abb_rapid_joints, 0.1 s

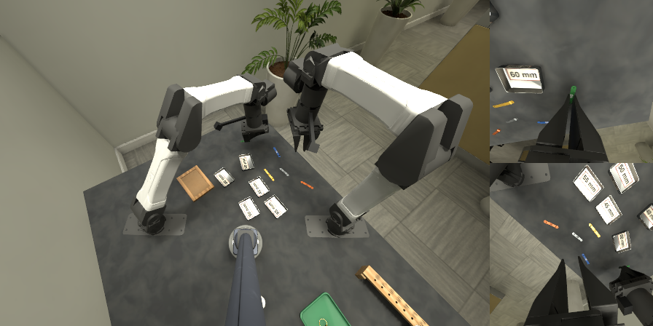R joints 29 2 92 87 89 26, 256 -168 167, -2 0 -100, -6 100 0, 24. L joints 44 43 62 69 85 -43, 393 3 40, 1 -14 -99, 100 6 0, 7. Camera -91 1 631, 53 1 -85, 1 -100 0
T_ROB_R: MoveAbsJ [28.9,2.2,92.0,86.8,89.4,25.6], vmax, fine, tool0;
T_ROB_R: g_MoveTo 24.0;
T_ROB_L: MoveAbsJ [43.6,43.3,62.3,68.6,84.7,-43.0], vmax, fine, tool0;
T_ROB_L: g_MoveTo 6.9;

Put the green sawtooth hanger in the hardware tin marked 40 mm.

T_ROB_R: MoveAbsJ [28.9,2.1,92.1,86.6,89.3,25.5], vmax, fine, tool0;
T_ROB_L: MoveAbsJ [45.8,30.6,79.8,62.5,83.1,-55.2], vmax, fine, tool0;
T_ROB_L: g_MoveTo 0.0;
